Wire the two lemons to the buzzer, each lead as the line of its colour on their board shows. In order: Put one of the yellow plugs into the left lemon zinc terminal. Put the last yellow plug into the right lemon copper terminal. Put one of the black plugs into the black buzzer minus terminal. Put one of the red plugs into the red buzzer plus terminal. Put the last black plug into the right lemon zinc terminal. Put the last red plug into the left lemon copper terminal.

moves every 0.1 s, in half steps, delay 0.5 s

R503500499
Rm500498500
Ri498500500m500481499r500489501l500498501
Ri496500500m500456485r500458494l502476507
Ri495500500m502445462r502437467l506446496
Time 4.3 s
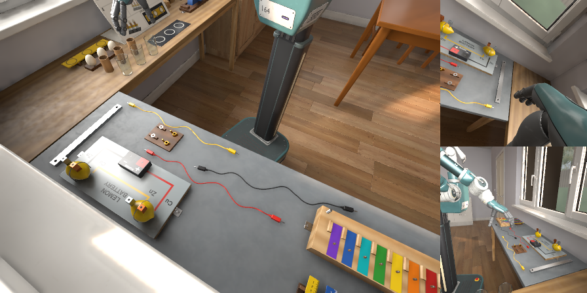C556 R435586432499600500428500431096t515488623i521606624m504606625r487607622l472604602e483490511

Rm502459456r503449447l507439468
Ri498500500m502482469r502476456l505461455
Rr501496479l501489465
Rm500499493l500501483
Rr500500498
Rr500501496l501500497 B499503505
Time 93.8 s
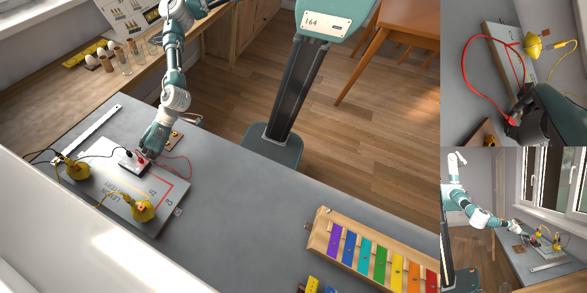C556 R445654347455589510476499403001t514535625i516561626m506543574r490540566l478539559e469581444

R502498504t502519492i503481492m500500497r500500497
R504484505t503520492i504479492m500500497r500500497l500500498
R505464503500502500500t502519493i503481493m500500497l500500498
R507438500494506499500t502513496i502487496m500500497r500500497l500501498
R511424497485514494500t501509497i500490496m500500497l500501498
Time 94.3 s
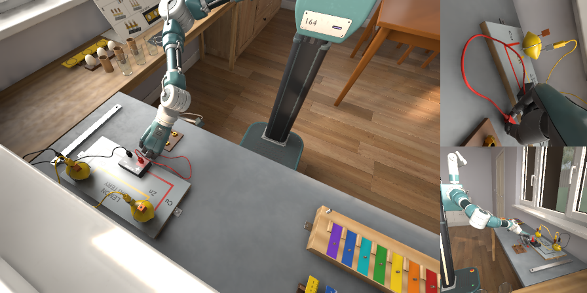C556 R445654347455589510476499403000t515537624i516559625m506543572r490540563l479540557e469581444

R512422495472524488500t502509497i502490497m500500497r500501497l500501498
R517428491462534485500m500500497l500501498e497484521
R518434490456540484500m500500497r500501498l500501498
R520434486456540484500
R521438484456540484500t502511496m500501498r499501499
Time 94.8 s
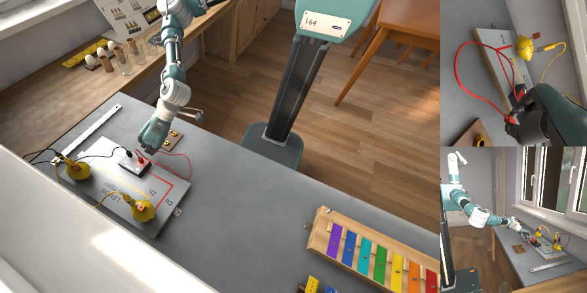C556 R446646347456589509473496404000t514537624i516559626m507543568r490540560l479540554e468579445

R521440480456540484500t502510497
R521444473455540483500t502511497i501489496r500501499
R520450466456540484500t502510497i501490496m500501500r500501499
R519458456455540485500
R517466447455540485500e515544446
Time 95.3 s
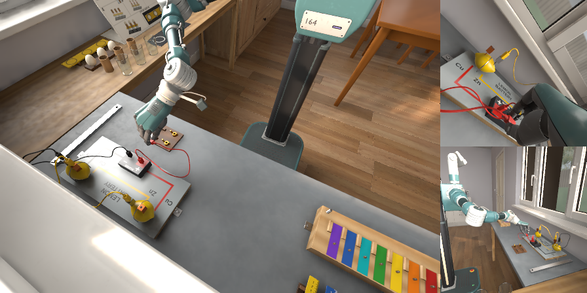C556 R450629344468594489445472422000t514537624i516559626m507544563r490541557l478542551e467576450

R511474442456540484500
R509480438456540484500
R509490438455540483500
R507494437454540484500
R505498436455540485500
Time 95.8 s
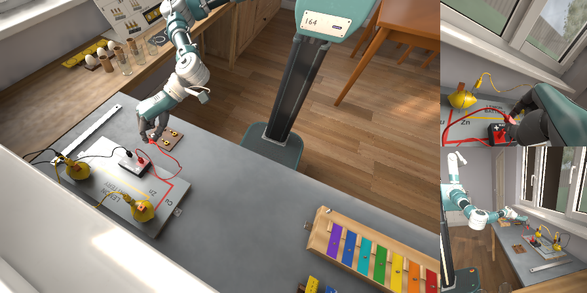C556 R454616335473589463418459460000t515537624i516559625m507545563r490543556l478542551e469582446

R505502433455540485500
R505504433455540485500t502513496i502488496e555534414
R504506435454540484500t502510497i502491497e558524413
R502508434455540483500e562516411
R500518437458536485500t502511497i501490497e564512415
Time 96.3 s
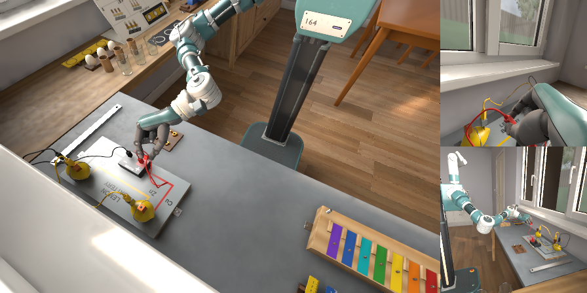C556 R455612318469574440406465506000t515537624i516559625m507545563r490543556l478542551e477595429

R496526444469528489500t502513496i501488496e554502427
R492534458481518493500t502515495i502485495e539496446
R492530474490510497500t502517494i503483494
R495524488t502519493i503481493
R499510497i503482493
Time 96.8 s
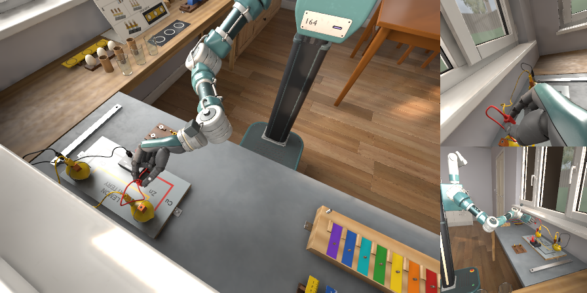C556 R455614301456554428412490547000t515537624i516559625m507545563r490543556l478542551e491604407

Rt502512496i502488496
Rt502509497i502491497
R502498501
hold
R502500501
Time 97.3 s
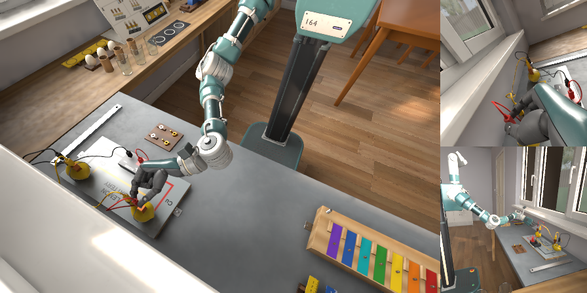C556 R453621293449547428418500557000t515537624i516559625m507545563r490543556l478542551e501604395

R502504501
R501506503
R501508503
R501506503
R502508501
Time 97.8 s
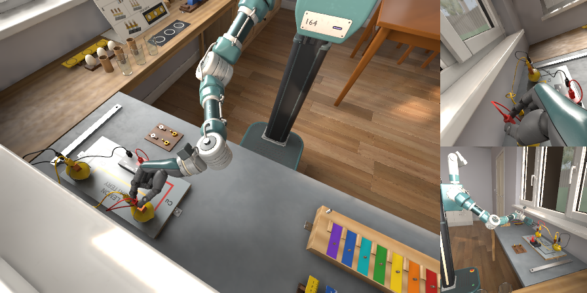C556 R453622293449547428418500557000t515537624i516559626m507545563r490543556l478542551e501604395

R504506500
R504508500
R503506502
R502508501
hold
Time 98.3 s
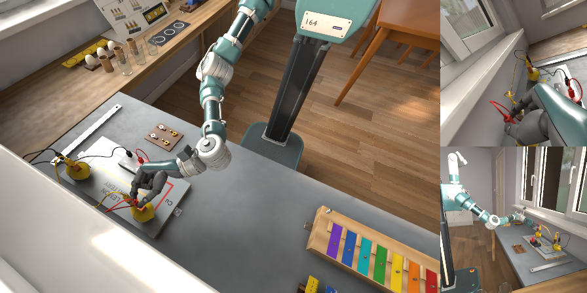C556 R452623293449547428418500557000t515537624i516559626m507545563r490543556l478542551e501604395

Rt501511496i501490496
Rt500513496i501487496
Rt501515495i502485495
Rt501517494i503483494
R502504501t502523490i504477490
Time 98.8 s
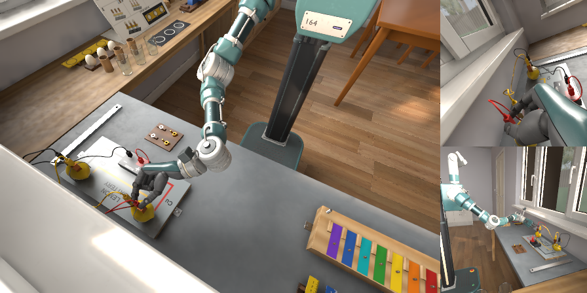C556 R453625293449547428418500557000t516537625i517559625m507545563r490543556l478542551e501605395

R504508500t503530486i505471485
R504512500
R505516499i505470485
R506518497
R506518497
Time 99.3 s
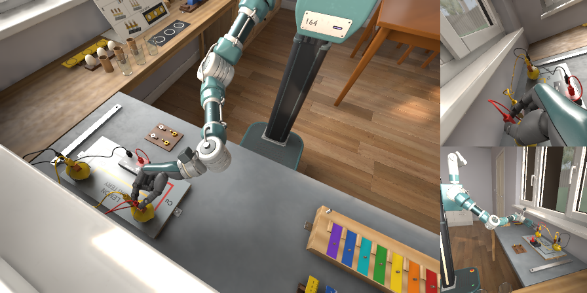C556 R453625293449547428418500557000t516537624i517559626m507545563r490543556l478542551e502605395

R506522497
R506524497
R506528494
R506530494
R508532495
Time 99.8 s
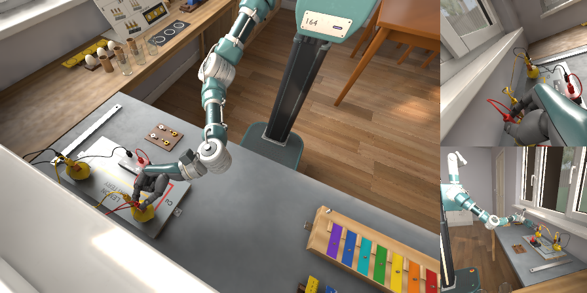C556 R453627293449547428418499557000t516538624i517558625m507545563r490543556l478542551e502605395

hold
R506530494502498497500
hold
hold
R505528496
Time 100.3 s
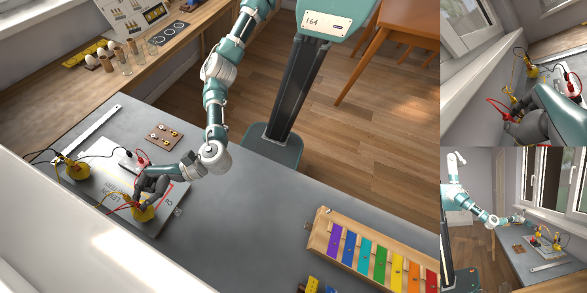C556 R453628293448545427418499558000t518539624i517559626m507545563r490543556l478542551e503605394

R506530497
R506532497
R506526497
hold
hold
R500510500501500498500t499514495i501483494
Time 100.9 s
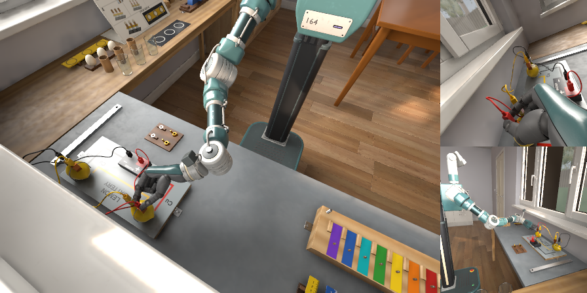C556 R453628293449545427418499557000t520540624i517560626m507545563r490543556l478542551e503605394

R495498504500500500500t499500500i500499500
R495496504t500499500i500501500
R497496505t501499500i501502500
R506496513t500499500i500502500
R515492525t500499500i500503500e489508523
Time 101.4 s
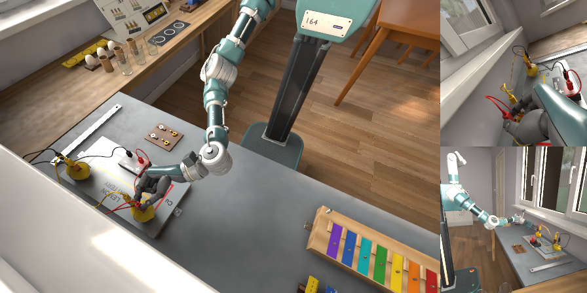C556 R453629293449545427418499557000t520540624i517560626m507545563r490543556l478542551e504606394

R530490543t498491499i499507499m500499504r500500503l500499501e484516539
R539484556t497484499i499511499m500498507r500499504l501498505e484520551
R545472561500498500500t497486500i499508500m500498507r500498507l500499504
R546456564t497492500i499504500m500500506l500499503
R551446574m500500505r500501503l500500502
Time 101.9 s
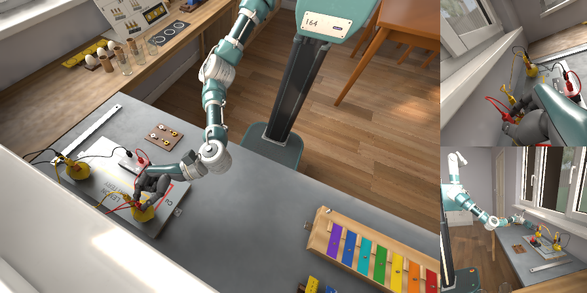C556 R454629294449545427418499557003t520536625i517563626m507545563r490543556l478542551e503607396

R558442587t499498501i500501500r500500502
R564440593t500493501i500507500r500500502l500500502e509532563
R563442595t500488500i500512500r500499502e532544560
R558446590t500484500i500516500l500500502e554550555
R553450584499500502500t500483500i500517500e565550547
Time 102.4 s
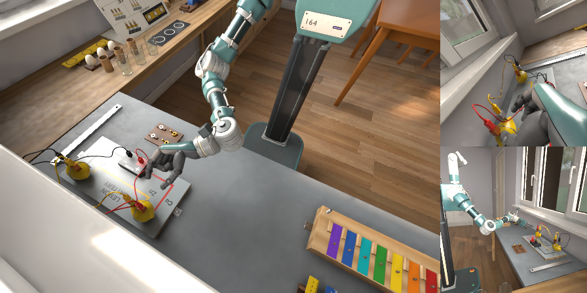C556 R463622309449545427418499557022t516521624i515573626m507543571r490541563l478540556e498611409

R545458570r500500501l501500501e569546536
R536466558e565540527
R525476540e551526516
R519484527l500499501e535516511
R510492515e518508506
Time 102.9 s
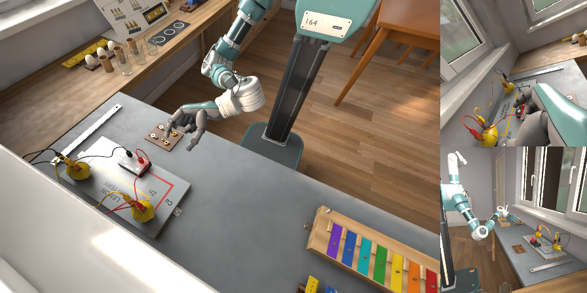C556 R477608332449545427418499557043t515507625i515587626m507543574r490540565l478540558e502620424

hold
hold
hold
hold
hold
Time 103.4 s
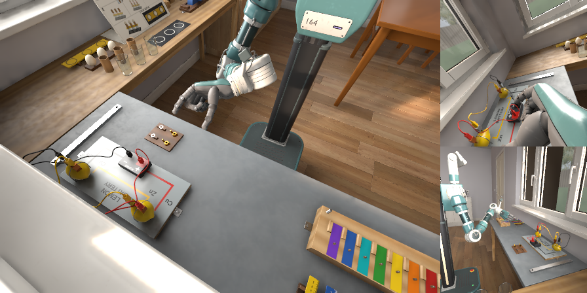C556 R483602343449545427418499557056t515498625i515596626m507543574r490540566l479539560e516628430

hold
hold
hold
hold
hold
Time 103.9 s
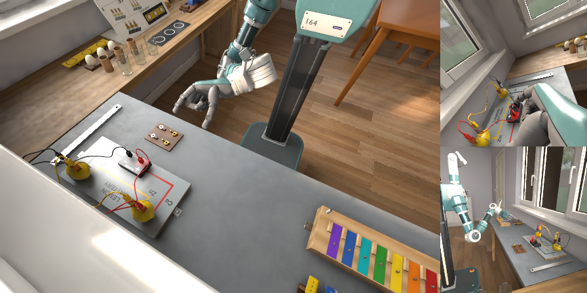C556 R483601344449545427418499557056t515498625i515596626m507543574r490540566l478539560e517628430

hold
hold
hold
hold
hold
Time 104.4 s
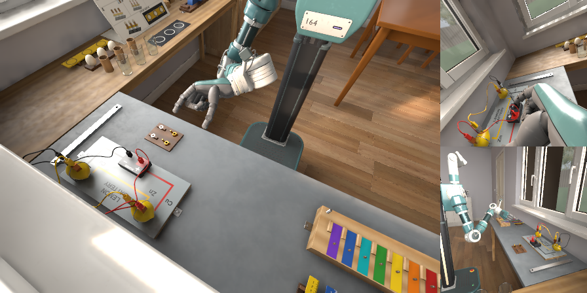C556 R483601344449545427418499557056t515498625i515596626m507543574r490540566l478539560e517628430

done
